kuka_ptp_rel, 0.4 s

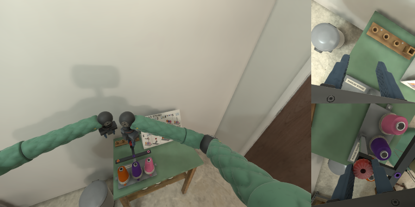R joints 55 13 -70 110 -121 109 121, 600 143 291, 0 0 -100, -59 -80 0, 30. L joints 50 57 -63 118 -129 93 90, 698 323 266, 23 16 -96, 57 -82 0, 47. Torso joints 866. Camera 154 2 886, 84 -3 -54, -4 -100 0

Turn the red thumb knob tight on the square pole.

R: PTP_REL {A1 -5.00, A2 -2.06, A3 5.36, A4 -0.24, A5 -4.46, A6 4.68, A7 31.93}
R: GRIP(43.2)
